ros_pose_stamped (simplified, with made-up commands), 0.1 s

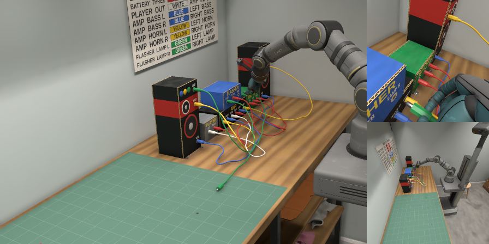R 603 -334 111, 46 16 -87, -2 -98 -19, 2, tips 16 28 90, 15 47 92, 5 38 53. Base. Camera -137 1224 664, 53 -77 -35, -84 -54 -7
pose: {position: {x: 0.6025, y: -0.3336, z: 0.1110}, orientation: {x: -0.967, y: 0.032, z: -0.236, w: 0.088}}
gripper: {position: 0.0020}
thumb: {thumb_x: 0.0156, thumb_y: 0.0280, thumb_z: 0.0901}
index: {index_x: 0.0154, index_y: 0.0475, index_z: 0.0916}
middle: {middle_x: 0.0055, middle_y: 0.0377, middle_z: 0.0531}
base: {forward: 0.0000, left: 0.0000, turn_left: 0.000}

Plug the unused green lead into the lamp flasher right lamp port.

pose: {position: {x: 0.6147, y: -0.3412, z: 0.1004}, orientation: {x: -0.966, y: 0.038, z: -0.242, w: 0.088}}
gripper: {position: 0.0000}
thumb: {thumb_x: 0.0157, thumb_y: 0.0348, thumb_z: 0.0872}
index: {index_x: 0.0164, index_y: 0.0410, index_z: 0.0883}
middle: {middle_x: 0.0054, middle_y: 0.0377, middle_z: 0.0530}
